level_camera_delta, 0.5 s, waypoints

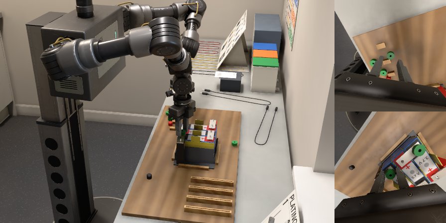R 52 866 1438, 1 100 0, 66 0 75, 31. L 64 932 1797, 0 100 -1, 77 0 -64, 38. Base. Camera 1009, 0 48 88, 100 1 0

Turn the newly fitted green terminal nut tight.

R500500500500530500481 L500500500 B500500500
